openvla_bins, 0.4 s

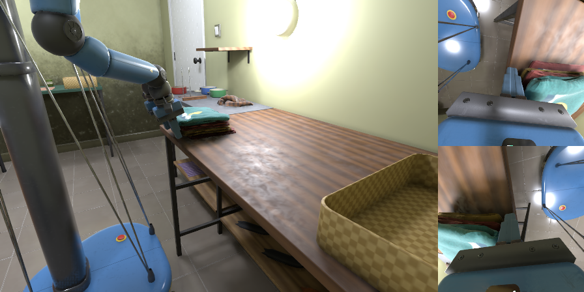R -153 -43 939, 27 85 46, -84 44 -32, 0. L -217 -84 1051, 26 85 46, 84 -44 33, 0. Base. Camera 324, -2 -93 -35

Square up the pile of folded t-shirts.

132 127 130 128 128 128 0 132 127 130 128 128 128 1 128 128 128
